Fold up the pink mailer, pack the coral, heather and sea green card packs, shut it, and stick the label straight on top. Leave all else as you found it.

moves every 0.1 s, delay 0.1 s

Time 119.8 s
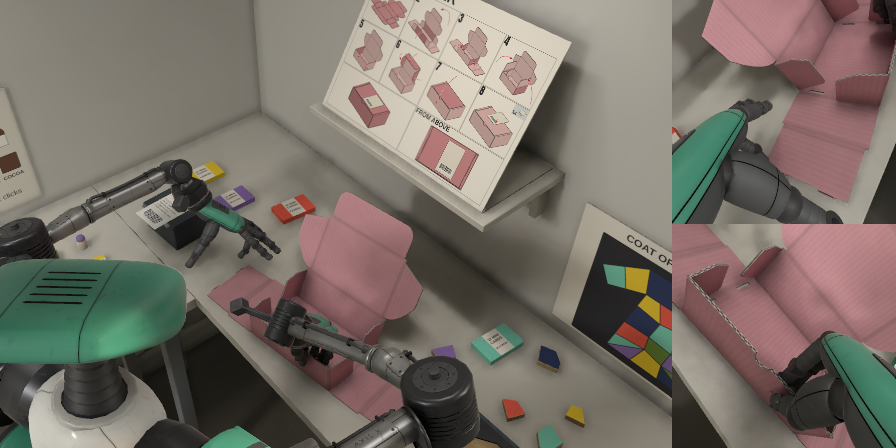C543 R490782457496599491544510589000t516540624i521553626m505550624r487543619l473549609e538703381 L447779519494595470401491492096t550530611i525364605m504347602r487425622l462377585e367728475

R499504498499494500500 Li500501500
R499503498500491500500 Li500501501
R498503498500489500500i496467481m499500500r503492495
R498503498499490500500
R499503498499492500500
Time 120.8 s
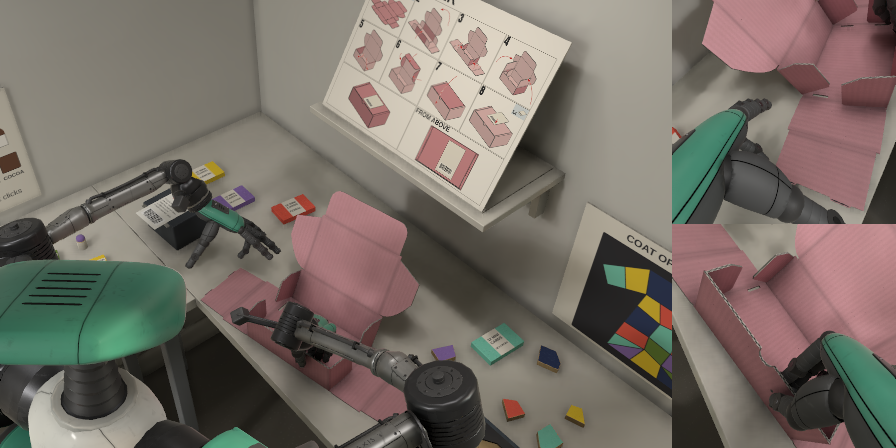C543 R489782456498600491528509596000t516539624i521553627m505548623r489542618l473549609e540702379 L447779518494595470401491492096t550529611i525364605m504347602r487425622l462377585e367728475

hold
hold
Lt496503499i501496495r500511500l503504506
Ll505503505
Ll505504505
Ll505507507
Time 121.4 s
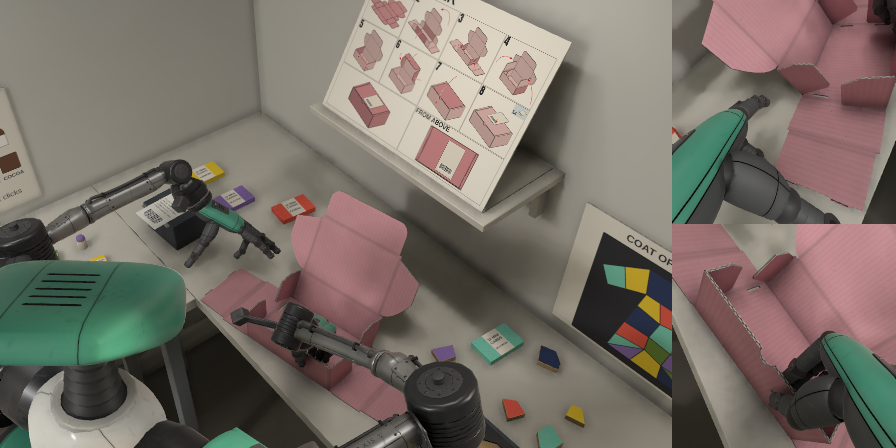C543 R490783456498600491528509596000t517540624i521553627m504548622r488544619l473549609e540703379 L447779518494595470401491492096t547532610i526360601m504347602r487435622l466379589e367728475

Ll504509508
Ll503509508
Ll502509506
Ll502507505
hold
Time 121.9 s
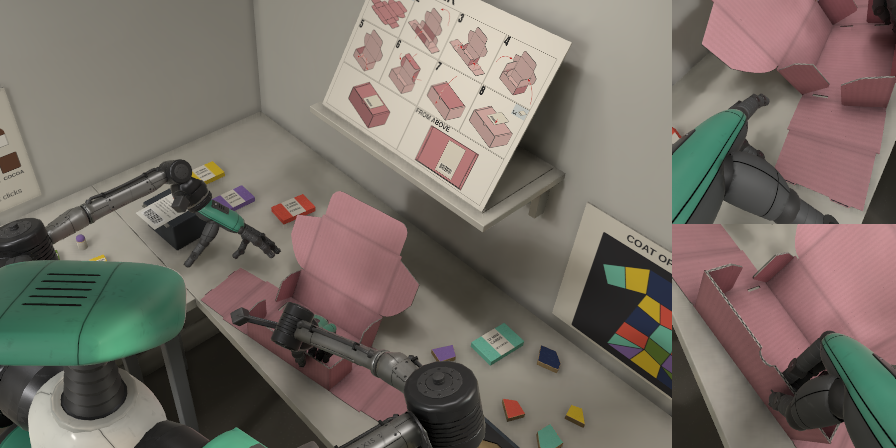C543 R490783456498600491528509596000t517540624i521553627m504548622r488544619l473549609e540703379 L447778518494595470401491492096t547532610i526360600m504347602r487436622l472396602e367728475

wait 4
L500502502
hold
L501501502
hold
hold
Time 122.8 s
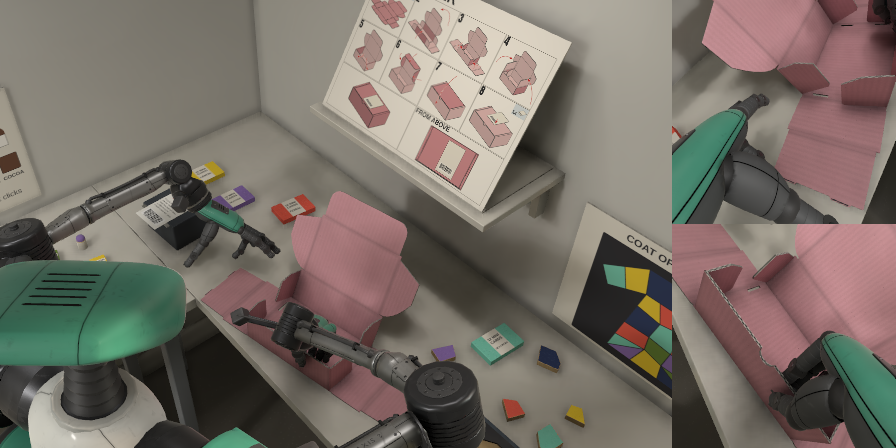C543 R490783456498600491528509596000t517540624i521553627m504548622r488544619l473549609e540703379 L447779518494595470401491492096t546532610i526360600m504347602r487436622l472396602e367728475

L511508497494496504500
L521515492489493508500
L527517488488492510500
L526513488490493508500
L524508485494495504500
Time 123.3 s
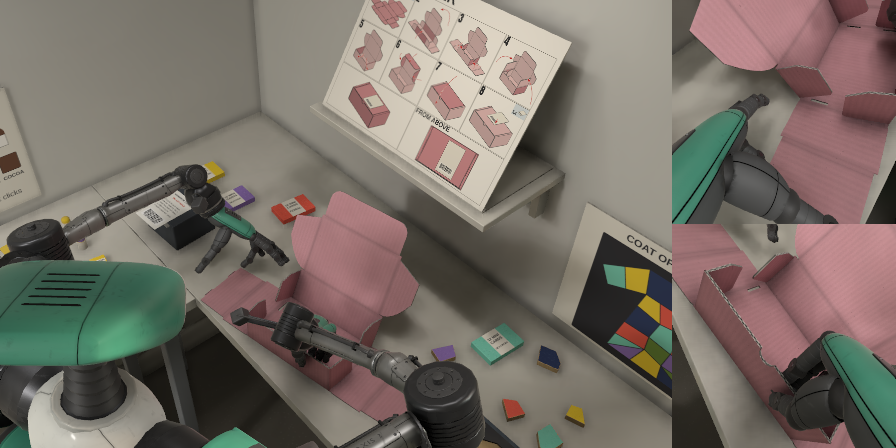C543 R490783456498600491528509596000t517540624i521553627m504548622r488544619l473549609e540703379 L455783514487590458403480486096t546532610i526360600m504347602r487436622l472396602e378730476

L522505484497496502500
L517502483496494501500
L512500484494491501500e495499499
L506499485492487501500
L502497485491484501500
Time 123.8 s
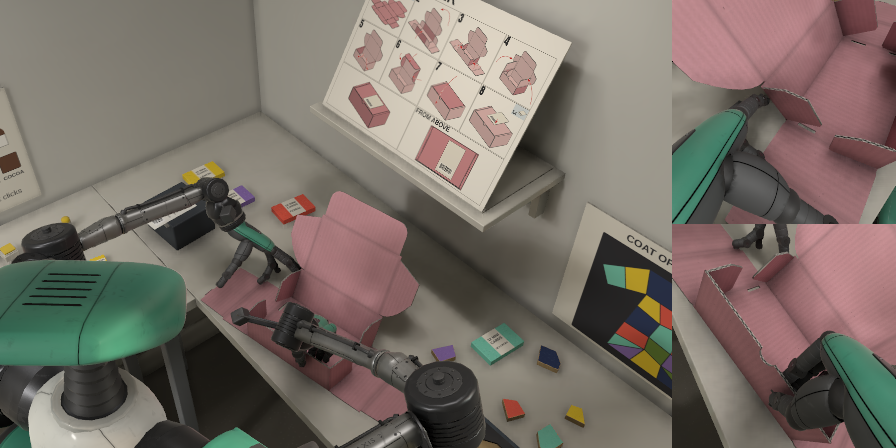C543 R490783456498600491528509596000t517540624i521553627m504548622r488544619l473549609e539702379 L463784505490585448406474476096t546532610i526360600m504347602r487436622l472396602e378730476

L501498485490482501500
L501497485491482501500i501501502
L503498484494481500500i501503504
L503499484497481499500i501504505
L503500487498485499500i501504505
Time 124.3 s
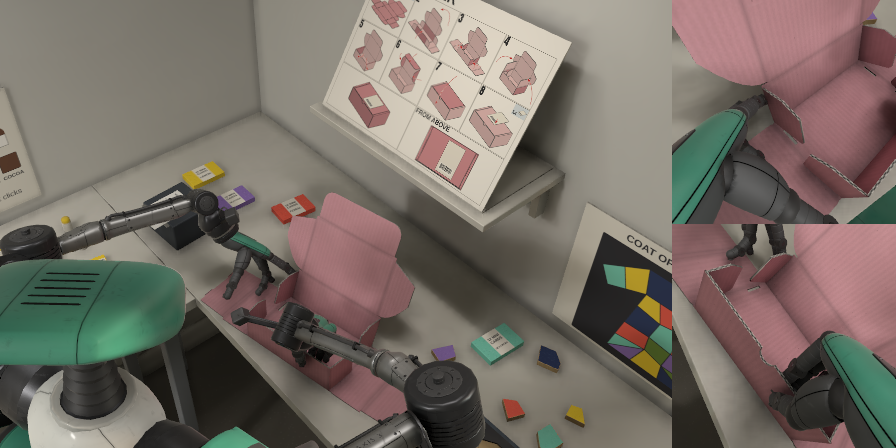C543 R490783456498600491528509596000t517540624i521553627m504548622r488544619l473549609e539702379 L464782497505578437417469454096t546532610i526359600m504347602r487436622l472396602e369731474

L503501491499490499500i502503503
Li502499499
Li503495494
L501501500i503495493
Li502495493
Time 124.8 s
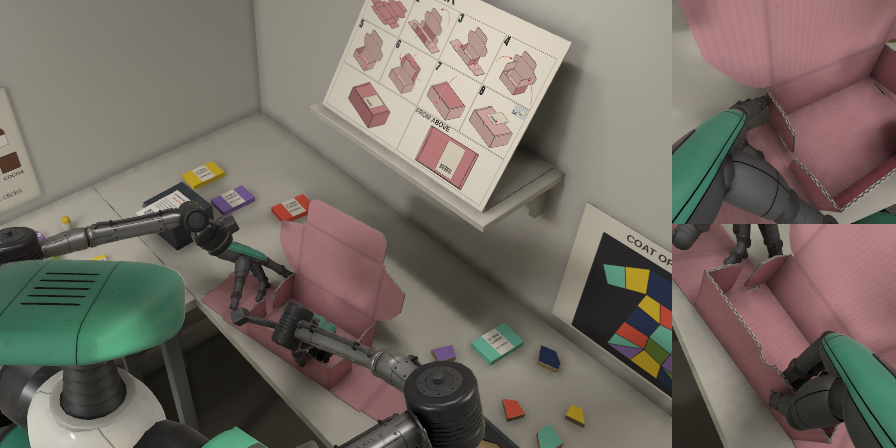C543 R490783456498600491528509596000t517540624i521553627m504548622r488544619l473549609e539702379 L466782493517577438425470441096t546532610i527359600m504347602r487436622l472396602e363730472

L501500501500500500500i501495493
Li501495493
Li501495493
Li500495493
Li500495493
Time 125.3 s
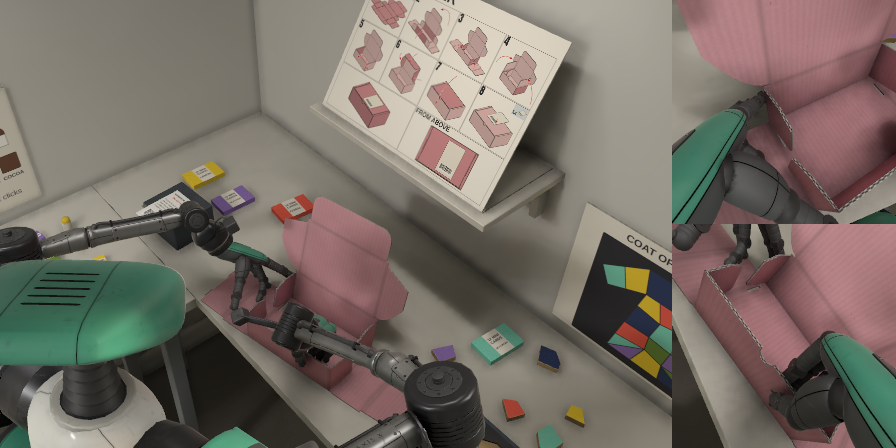C543 R490783456498600491528509596000t517540624i521553627m504548622r488544619l473549609e539702379 L466782493517577439425470441096t546532610i527354595m504347602r487436622l472396602e363730472

Li499502502
Li499506508
Li499508510
L501502501i500511512
L504503498501498502500i500514514
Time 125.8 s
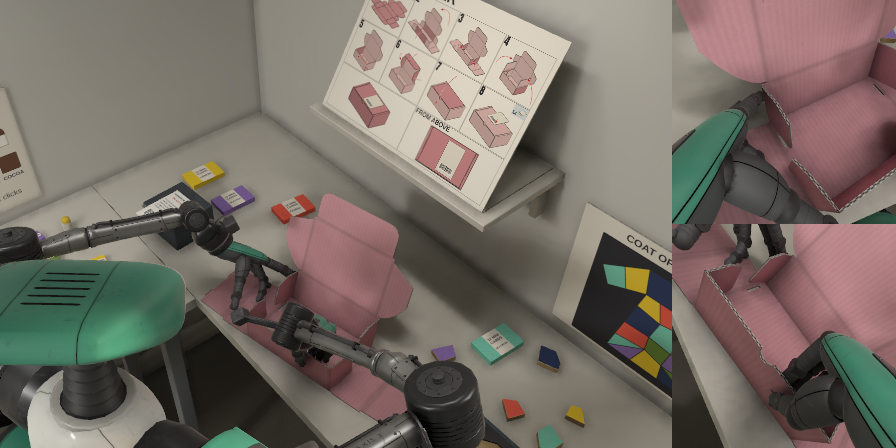C543 R490783456498600491528509596000t517540624i521553627m504548622r488544619l473549609e539702379 L466782493517577439425470441096t546532610i526356596m504347602r487436622l472396602e363730472

L508505495502495502500i501514513
L508505492504494501500i502510508
L505506490505493500500i504502501
L503507490505494499500i506493493
L503507492506496497500i508489488
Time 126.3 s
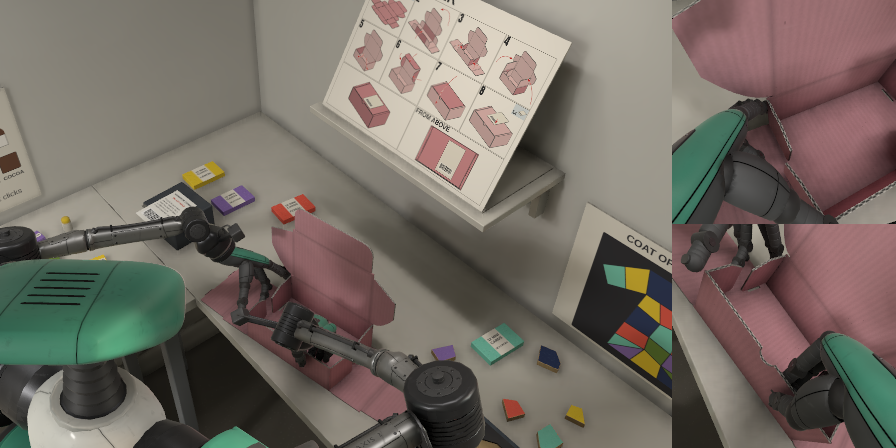C543 R490783456498600491528509596000t517540624i521553627m504548622r488544619l473549609e539702379 L468783491522581445431472433096t546532610i524368608m504347602r487436622l472396602e361730472

L503507495506498497500i508488485
L502508497506499497500i506491488e495498499
L502510499504499498500i500498498
L501512500i495504507
L500513500i491504507r500496502
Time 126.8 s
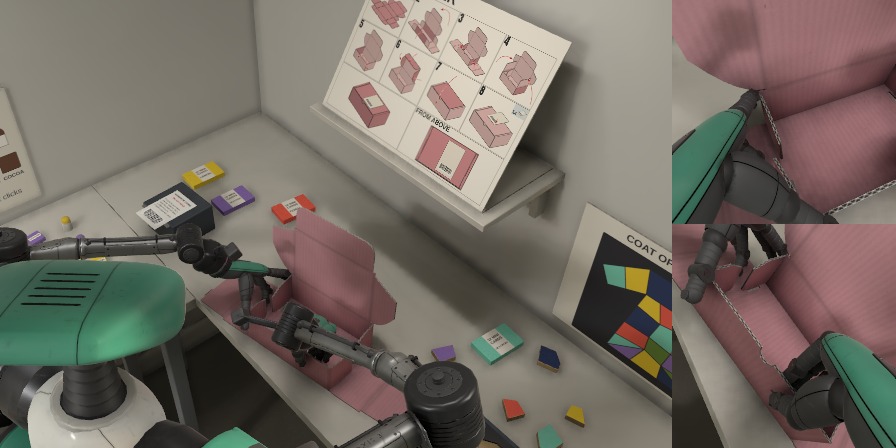C543 R490783456498600491528509596000t517540624i521554627m504548622r488544619l473549609e540703379 L469786489529584454434483427096t547532610i531352590m504347602r488438621l472396602e358729471

L499513499i489506508r499493503
L500513499i492513513r498489504
Lt500500499i498510511r497488504
Lt502500499i508502503r496486504
Lt505499498i514495494r495484504
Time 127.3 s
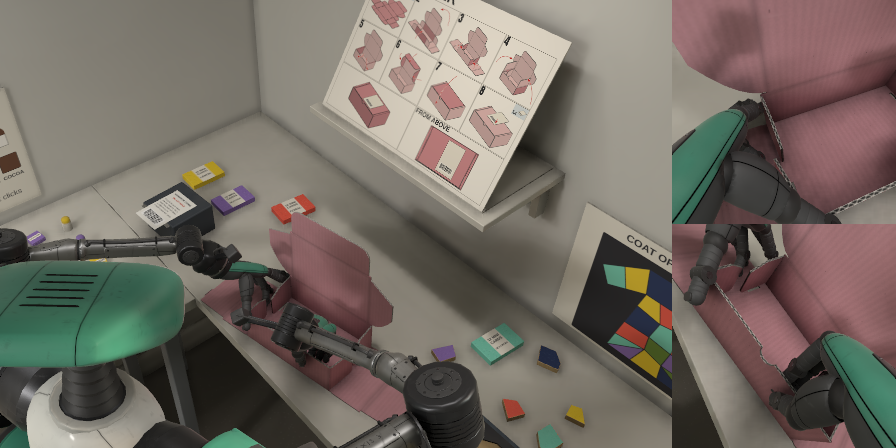C543 R490783456498600492528509596000t517541623i521554627m504549623r488544619l473549609e540703379 L469786489530584455434484427096t550532609i517364605m504347602r488439620l472396602e358729471

hold
L499513499
Rt503532484i498477490m500496498 Lt495501502i501500500r500494504
R499511499t501512496i500492497m500499499 Lt500501500i499502503r501493504
R499508498t500499500i500501500m500501500 Lt504500499i498505506
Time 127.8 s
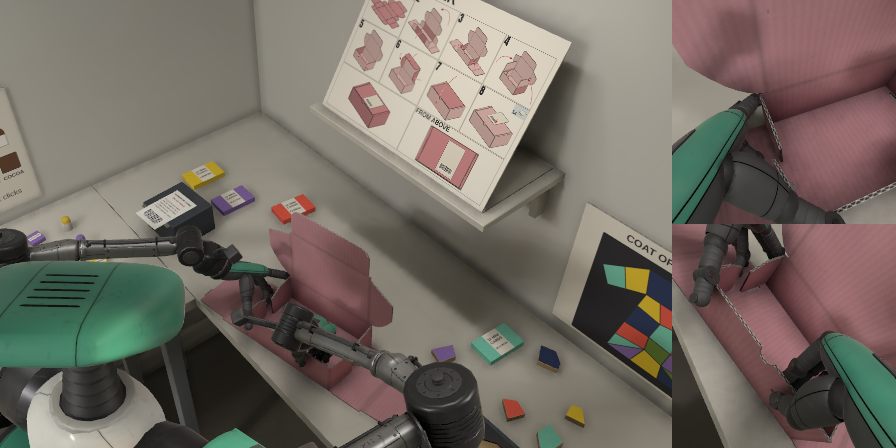C543 R490783456498600492528509596000t517540624i521554627m504549623r488544619l473549609e540703379 L470787489530585455434484426096t553532607i527358599m504347602r488440619l472396602e358730471

R499505499t500499500i499501500m500501500r500502500l500502500 Lt502500499i498506506r500490504
R499502499499501501500t499498500i499501500m500502500r500503500l500503500 Lt499499500i498506506r498487504
R499499500499504501500t499498500i500501500m500502500r500503500l500504500 Lt497499501i500503503r495484505
R499498500500508500500t499494500i500507500m500506501r499508501l500506500
R500499501500511500500t499489500i500511497m500513501r499514502l500513500
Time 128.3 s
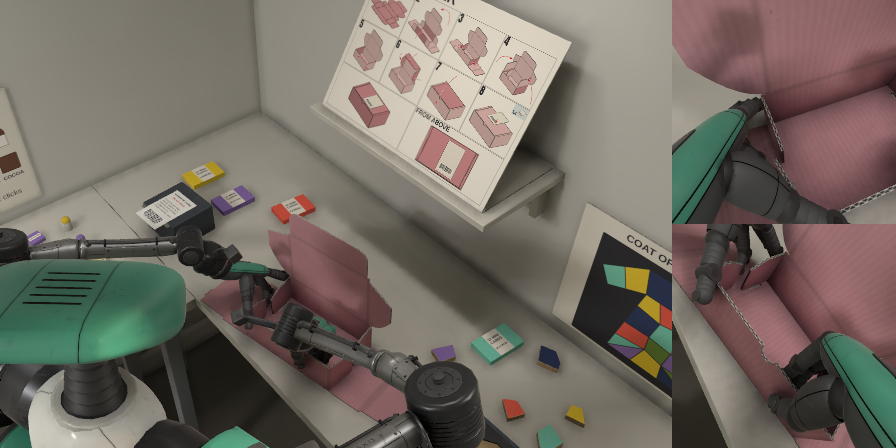C543 R489783456497599490530510595002t517538624i521559627m504552623r488547619l473551609e540703379 L470787489530585455434484426096t556531606i524362603m504347602r489441619l472396602e358730471

R500499501500511500500t499487500i500516498m500517501r500518502l499514500 Lt483502505i505496495r499492504
R501500501499509500500t499491500i500507498m500512501r500512501l500510500 Li507494493r499490504
R501500501499507500500i500501500m500505501r500509501l500509500 Lt483502504i509493492r499489504
Rt499499501r500505501 Lt481500504i507496495r499487504
R500501502500502500500 Lt481499504i503501501r499486504
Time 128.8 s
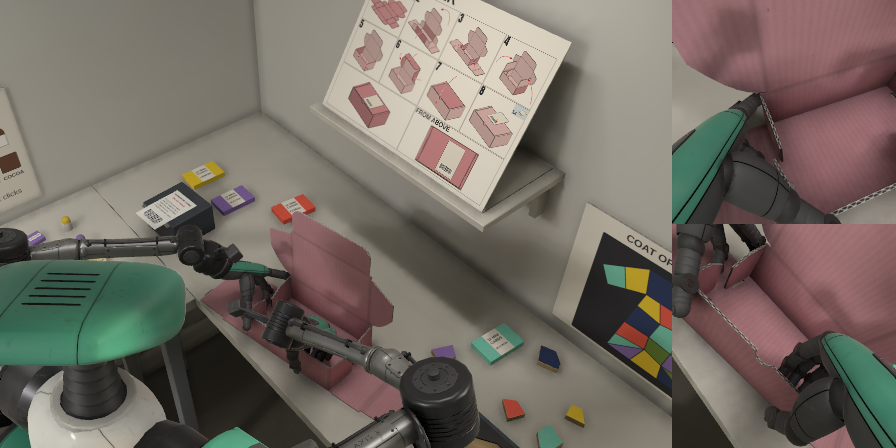C543 R489782455496599490545511589031t516525624i521571625m504569625r488566621l473568609e538704381 L470786489529584455435483426096t548533609i529356596m504347602r488439620l472396602e358729471

Lt484498504i499506507
hold
hold
hold
hold
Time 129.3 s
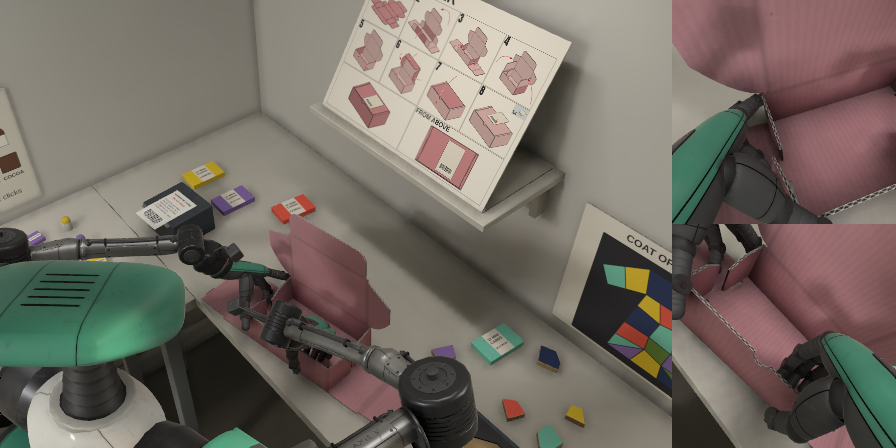C543 R489782455496599491546510588030t515524625i521570625m504569625r488569622l473571609e538704382 L469786488529584454435482426096t544532610i529358599m504347602r488436620l472396602e358729471

R502502503
hold
hold
hold
R501483501t500497499i500503500m500503500r500504500l500503500e501488497
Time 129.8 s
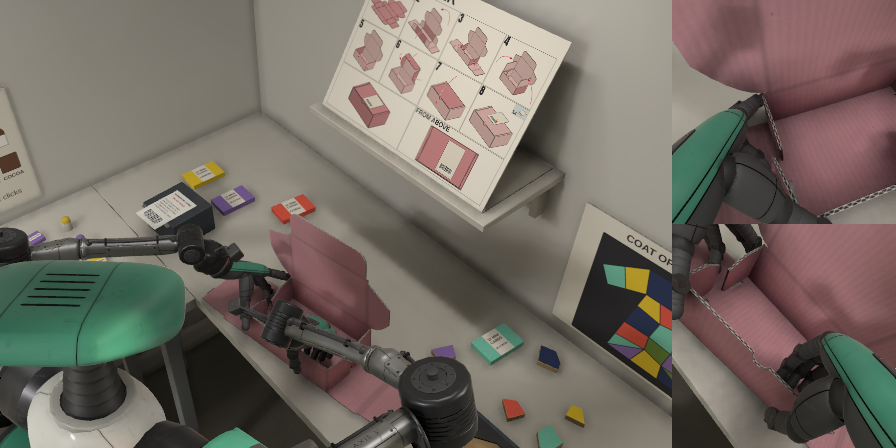C543 R489782456496599491546510588030t515524625i521570625m504569625r488569622l473571609e538704382 L470786489528584454435482426096t544532610i529358599m504347602r488436620l472396602e358729471

R503465500e503481492
R511459494t500497500l500503500e508478481
R519469486500499500500
R528482481501496500500
R532494480501491500500
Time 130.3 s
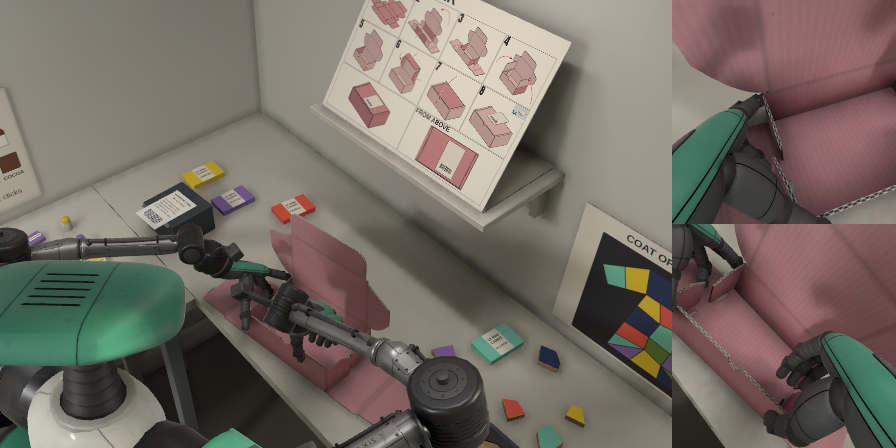C543 R493768453496600491546510588037t515521624i521573625m504572625r488573622l472575609e541696375 L470786489528584454435482426096t543532610i529359599m504347602r488436621l472396602e358729471

R531503484502487501500
R528508490504483501500
R525511493505481500500e508507462 Lt474500504i495501502r499501502
R525511493505480500500 Lt474500503i492502502
R525510493505480500500 Lt474500502i491503502r498502502
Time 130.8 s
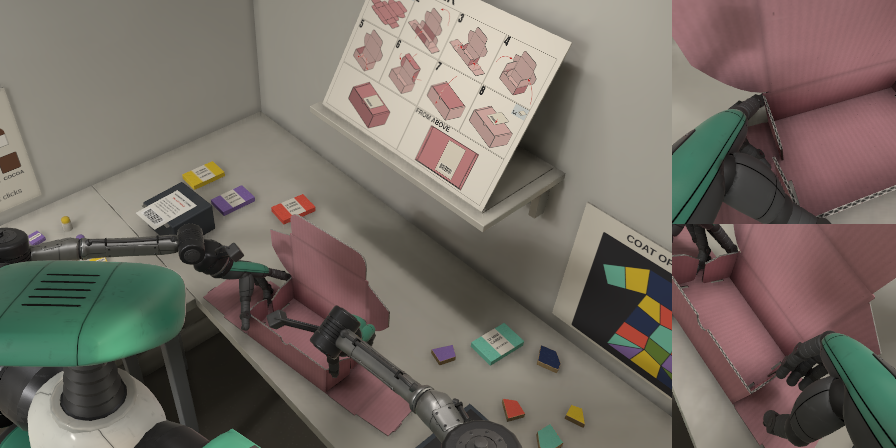C543 R507769445497600496524504597037t515521625i521573625m504572625r488573622l472575609e548699353 L470786489528584454435482426096t541532611i528359600m504347602r488436621l472396602e358729471

R526511493504480500500 Lt475498501i495502501r499501502
R525512494504480500500 Lt480498502i502502501r499500501
R525511494504480501500 Lt485497503i508500500r500498500
R524511493505480501500 Lt499499502i507498499r499490501
R524509492505480500500 Lt499498501i510500500r499486503
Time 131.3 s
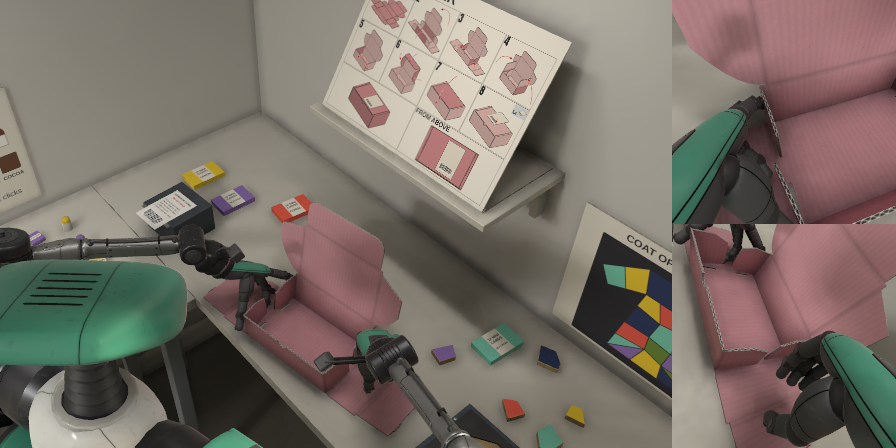C543 R519774441496600503489497599037t515521625i521573625m504572625r488573622l472575609e549703338 L470787489529584455434483427096t515531613i522361601m504347602r488444619l472396602e358730471

R524510492505480499500 Lt495498500i512502502r498483505l499500500
R525510493505480500500 Lt493499499i512503503r496483505
R525511493505480500500 Lt500502499i511505504r495483505l498500500
R523510493505480500500 Lt504502500i509505504r493483505
R519508494505483500500 Lt504502500i505503503r493483504l498498499
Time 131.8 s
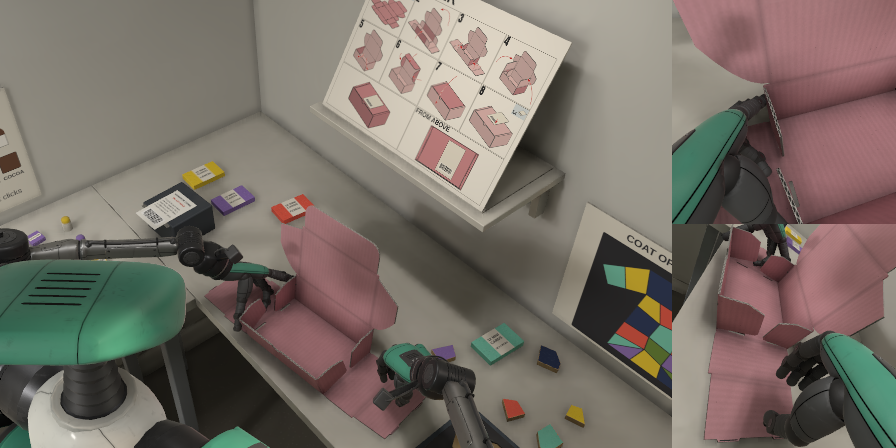C543 R531779436493599510457488589037t515521625i521573625m504572625r488573622l472575609e548709332 L470787489530584455435484426096t509529614i530360601m504347602r488441618l472397603e358730471

R515506496504487501500 Lt500501499i501500500r493483504l498496498
R509504498502492500500 Lt496500498i498499499l499495497
Lt496500498i495497496r497485504
R500501501500499500500 Lt503500500i495496495r500487504l502498499
L498511499499501501500t509501502i495497495r502490504l502502501
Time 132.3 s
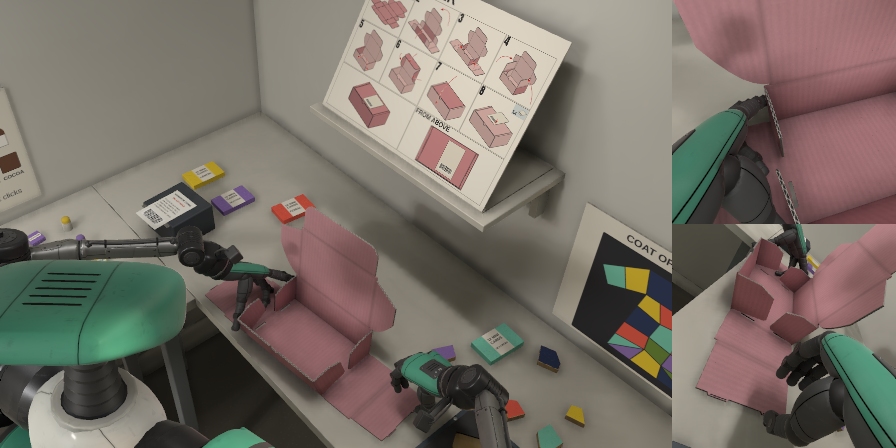C543 R537781434490598514440483578037t515521625i521573625m504572625r488573622l472575609e548712332 L470787489529585455434484426096t506530612i526359600m504347602r486439617l470393600e358730471

Lt510501502i500501500r504493504l501503502
L499510499t502500501i503502503r503496504
Lt494500498r501498504l500505503
Lt492500497r497498504l499507504
R501500499 Lt498501498i501501502r496497504l498507504
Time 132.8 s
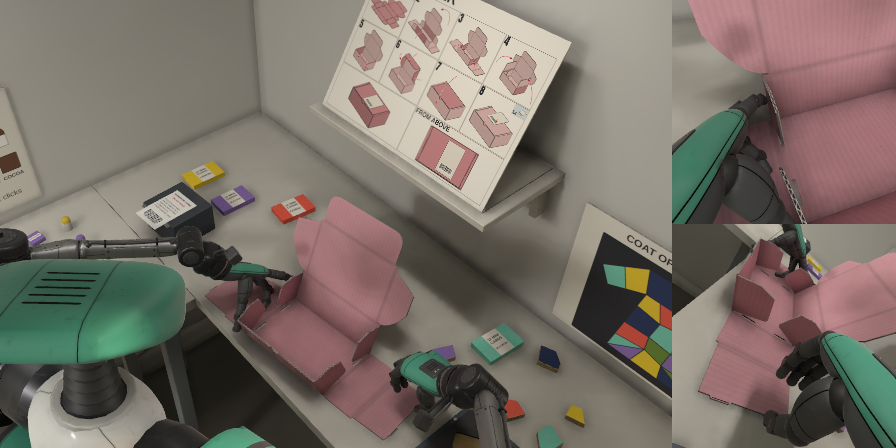C543 R537781434490598514440482578037t515521625i521573625m504572625r488573622l472575609e548712332 L469788489529585456434485427096t511530614i525358599m504347602r491441617l473395602e358730471

Lt507502501i501502502r496494504l498507504
Lt510501502i503502501r494490505
Lt506502500i506495494r494487505
Lt499503497i508495494r494483505l499500500
Lt498502498i510495493r496483505l500496497
